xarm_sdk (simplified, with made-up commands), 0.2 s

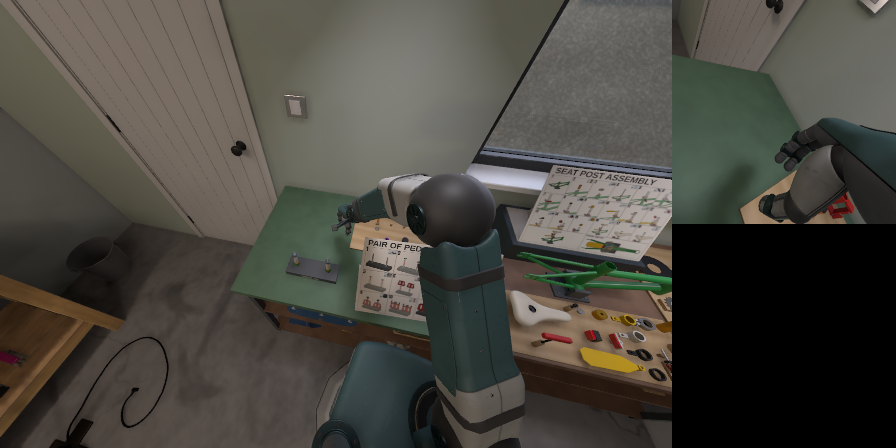R 497 393 171, -2 -3 -100, 75 66 -4, 42, tips 15 19 125, 24 75 126, 6 76 125. Base. Head 25 52. Camera 8 205 858, 56 26 -79, 42 -91 0
arm.set_servo_cartesian([496.7, 392.9, 170.8, -178.0, 0.4, 131.1])
arm.set_gripper_position(369)
arm.move_thumb(14.6, 18.7, 124.7)
arm.move_index(23.6, 75.0, 125.6)
arm.move_middle(6.0, 75.6, 125.4)
base.move(0.0, 0.0, 0.0)
head.move(25.0, 52.0)

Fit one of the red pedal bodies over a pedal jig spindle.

arm.set_servo_cartesian([547.0, 377.9, 163.6, -178.5, 0.6, 127.1])
arm.move_thumb(14.8, 18.4, 124.7)
arm.move_middle(6.0, 75.7, 125.3)
base.move(-0.1, 0.0, 0.0)
